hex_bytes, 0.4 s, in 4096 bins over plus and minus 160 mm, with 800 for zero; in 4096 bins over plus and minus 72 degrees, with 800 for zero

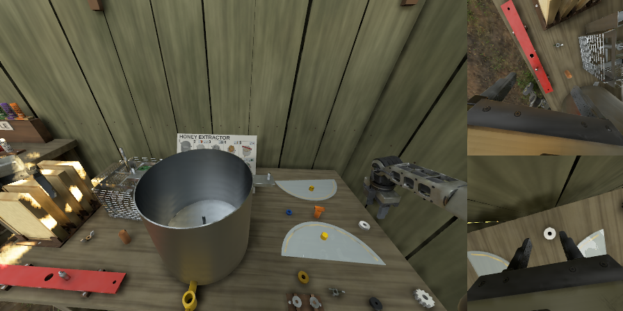R 555 503 405, 26 97 -3, -11 0 -99, 56. L -542 318 262, 0 100 0, 64 0 77, 110. Base. Head -20 32. Camera 608, 0 53 85, 100 0 0

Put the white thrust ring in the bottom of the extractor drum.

74884EA248147FE7CA7DB800800800800800800000800800800800800
